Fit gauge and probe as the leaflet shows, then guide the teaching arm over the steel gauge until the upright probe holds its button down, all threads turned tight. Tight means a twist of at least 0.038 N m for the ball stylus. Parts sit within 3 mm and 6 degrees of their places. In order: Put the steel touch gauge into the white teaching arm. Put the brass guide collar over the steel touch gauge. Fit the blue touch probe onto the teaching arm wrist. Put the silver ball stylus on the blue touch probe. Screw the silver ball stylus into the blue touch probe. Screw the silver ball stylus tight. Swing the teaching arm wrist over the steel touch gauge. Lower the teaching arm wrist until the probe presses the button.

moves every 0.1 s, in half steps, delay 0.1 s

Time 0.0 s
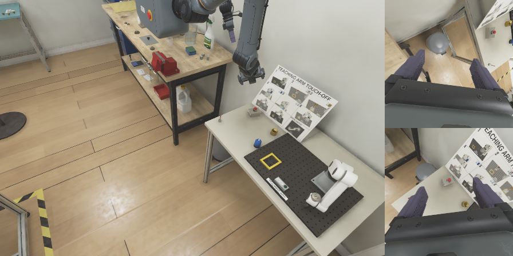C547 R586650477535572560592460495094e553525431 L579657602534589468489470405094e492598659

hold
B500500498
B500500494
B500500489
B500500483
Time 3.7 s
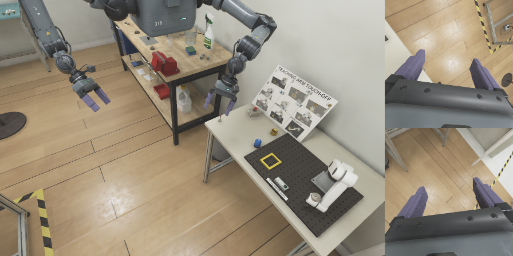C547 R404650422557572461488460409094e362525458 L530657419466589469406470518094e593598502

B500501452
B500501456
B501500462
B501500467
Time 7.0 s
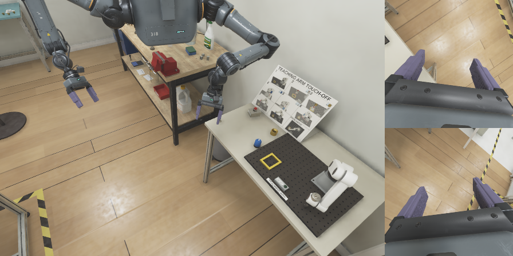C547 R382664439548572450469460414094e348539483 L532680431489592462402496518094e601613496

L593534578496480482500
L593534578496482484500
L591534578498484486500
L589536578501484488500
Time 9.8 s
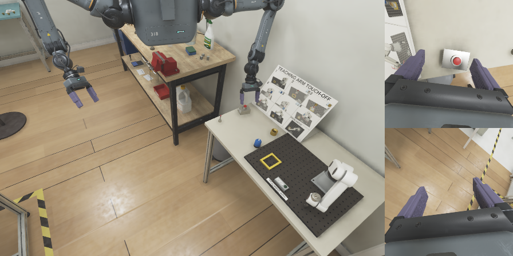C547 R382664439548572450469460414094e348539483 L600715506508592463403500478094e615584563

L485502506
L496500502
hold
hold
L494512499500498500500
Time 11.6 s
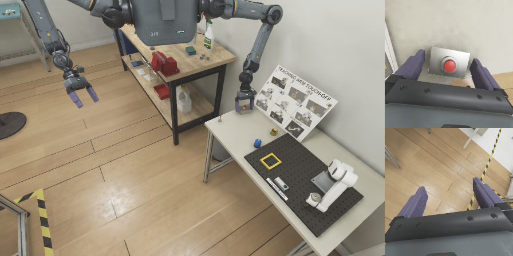C547 R382664439548572450469460414094e348539483 L597730504509593464403500476094e616598556

hold
hold
hold
hold
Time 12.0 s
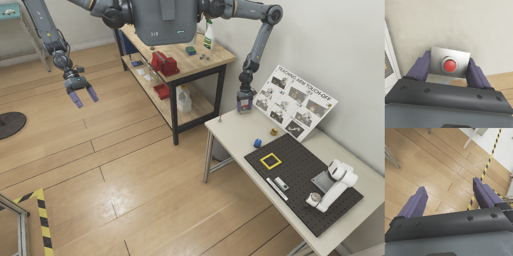C547 R382664439548572450469460414094e348539483 L597730504509593464403500476070e616598556

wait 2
L500490500
L500478500
L504454496
L504436496
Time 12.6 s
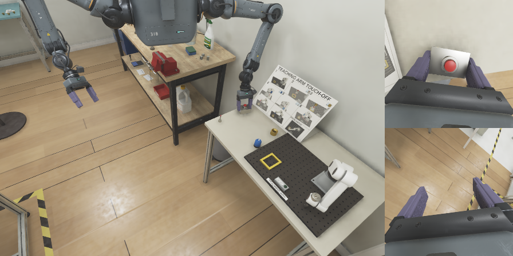C547 R382664439548572450469460414094e348539483 L597726504509593464403500476070e616594558

L503428492498498500500
L504434483
Re500502500 L508448463500496500500e498480514
L512462442500494498500
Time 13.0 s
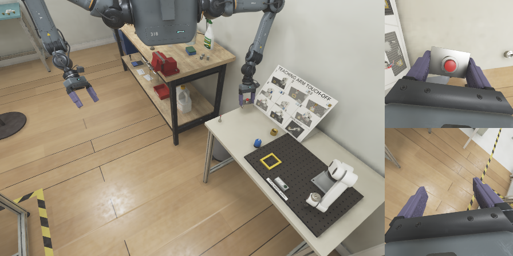C547 R382664439548572450469460414094e348539483 L598713500509593465403500474070e615585562

L513476420498494500500
L516488410500492500500
L519492399500490500500
L519494397498490500500
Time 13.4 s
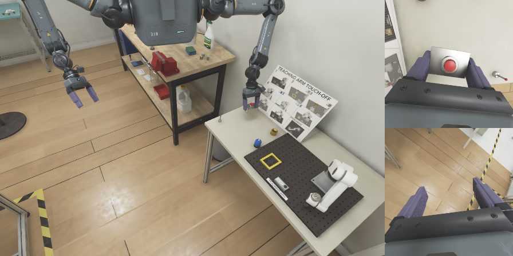C547 R382664439548572450469460414094e348539483 L601710480511593466405500468070e617592555

L519494399498490498500
L519492399498490498500
L519492399498490500500
L519494399500490500500e493532424
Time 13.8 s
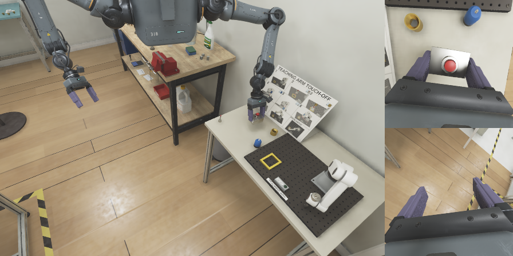C547 R382664439548572450469460414094e348539483 L606710455514593466408500460070e617602541

L519494399500492498500
L519490397498492498500
L519492401498490500500
L519494401500490500500
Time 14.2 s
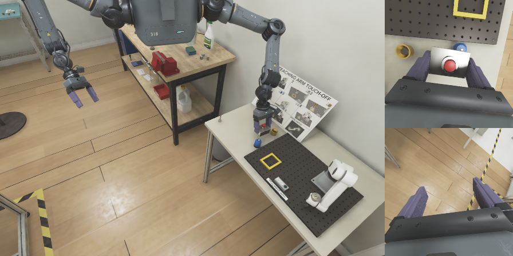C547 R382664439548572450469460414094e348539483 L609710436517593467411500454070e613609523

L517496403500492498500
L516502408498492498500
L513512422
L512522432500496500500
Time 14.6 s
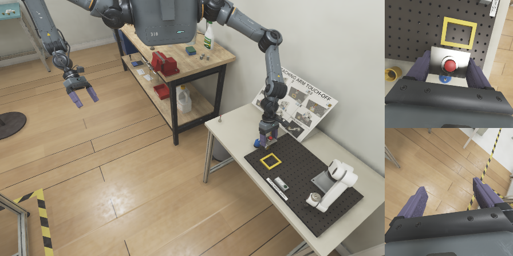C547 R382664439548572449469460414094e348539483 L612712415518593468414500449070e605615505

L512530446
L509532455498500498500
L507524469
L506514483
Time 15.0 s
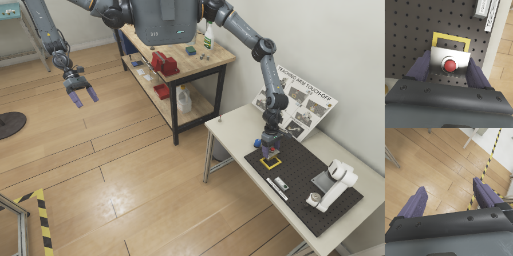C547 R382664439548572450469460414094e348539483 L614720406519593468414500448070e595620493

L505502491
hold
hold
hold
hold
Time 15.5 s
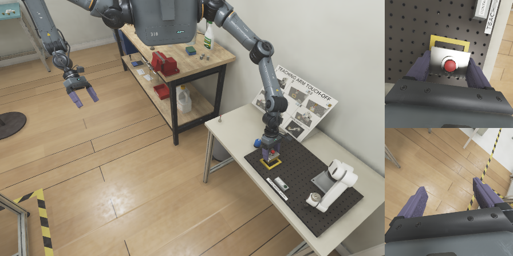C547 R382664439548572450469460414094e348539483 L614721405519593468414500449070e594621492

hold
L504494498
L506494497
hold
L502494498
hold
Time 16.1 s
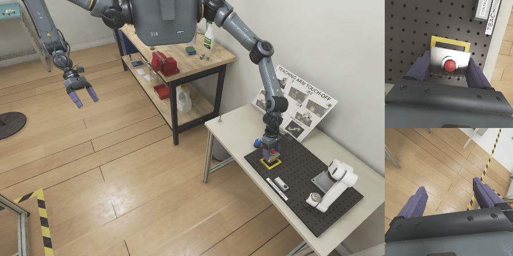C547 R382664439548572450469460414094e348539483 L615721404519593468414500449070e594621492

L502496498
L503500494
L505504487
L504508485
L507512487
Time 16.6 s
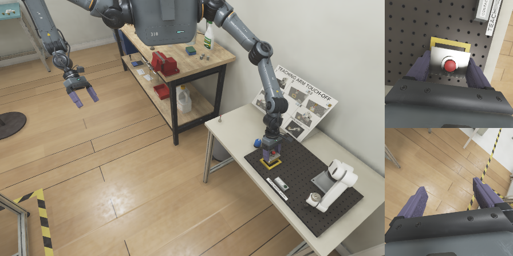C547 R382664439548572450469460414094e348539483 L615723403519593468414500449070e590622489

L505514493
L504512498
L502508498
L500502498
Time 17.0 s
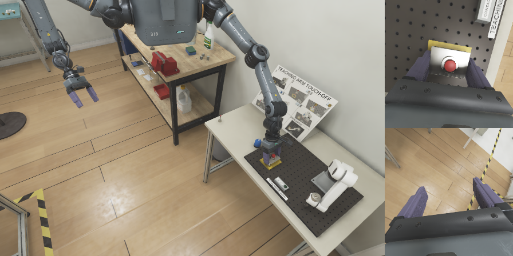C547 R382664439548572450469460414094e348539483 L616727402519593468414500449070e587624486

hold
hold
hold
L500494500
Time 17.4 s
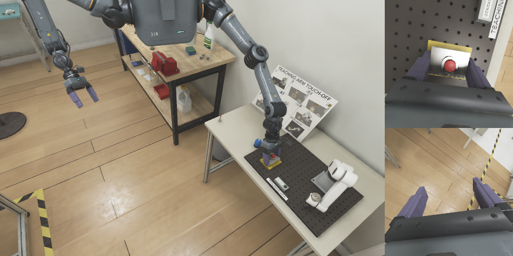C547 R382664439548572450469460414094e348539483 L616727402519593468414500449070e587624486

hold
hold
hold
L502500498500500500515
hold
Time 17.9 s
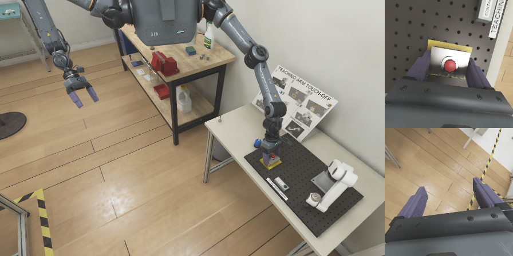C547 R382664439548572450469460414094e348539483 L616727402519593468414500449070e587624486

hold
L500500500
hold
hold
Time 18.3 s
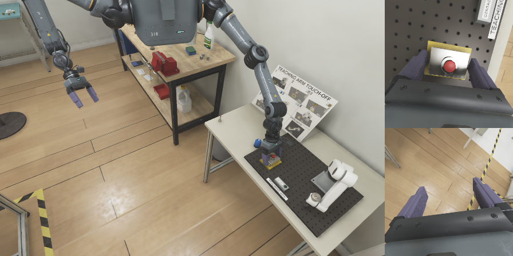C547 R382664439548572450469460414094e348539483 L616727401519593468414500449085e586624486

L500498502
L498494504
L497482508
L491466513
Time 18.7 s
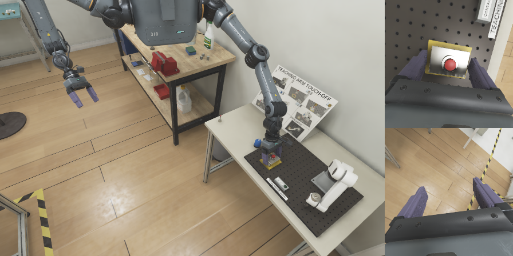C547 R382664439548572450469460414094e348539483 L615725402519593468414500449085e589623488

L492454521
L495452531500498500500
L503460540500496500496
L510474553498492498500
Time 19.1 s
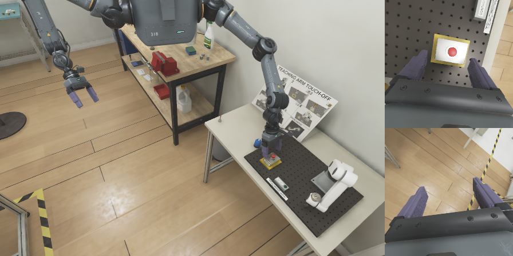C547 R382664439548572450469460414094e348539483 L615715409520593468415500447085e600618498

L520486570498490498492
L528496583498488498500
L534502587498486498488
L534504589498486498500
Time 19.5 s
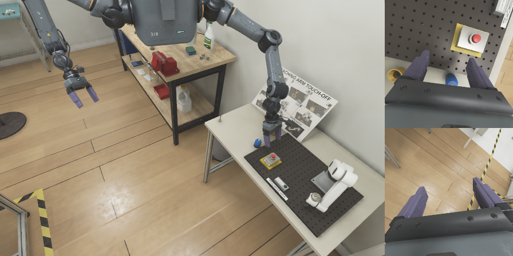C547 R382664439548572450469460414094e348539483 L620713426525591468421501439073e609614515

L534504591496486498496
L536504590496486498500
R500500500 L536504588498486498496
L531502581498486498500
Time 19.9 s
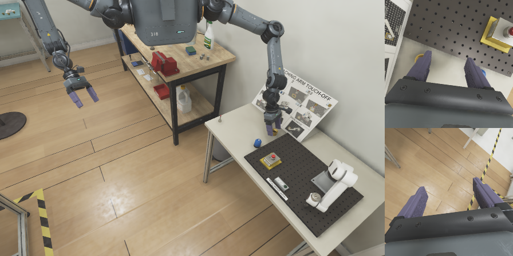C547 R382664439548572450469460414094e348539483 L628714447530590469428500431065e614609531

L526502570498488498500
L520504550498492498500
L511502529
L503500510
